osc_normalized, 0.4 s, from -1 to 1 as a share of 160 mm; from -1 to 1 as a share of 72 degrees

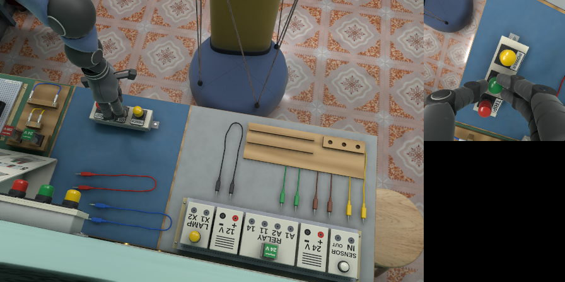R 607 -348 88, 0 0 -100, 98 22 0, 16, tips 0 -21 176, 15 12 175, -15 22 178. Base. Camera 1008 -27 949, -34 -5 -94, -9 100 -2

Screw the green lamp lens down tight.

[0.004, -0.001, 0.000, 0.003, 0.001, -0.002, 0.58, 0.000, -0.034, 0.003, 0.000, 0.078, 0.009, 0.000, 0.013, 0.000, 0.000, -0.001, -0.001]
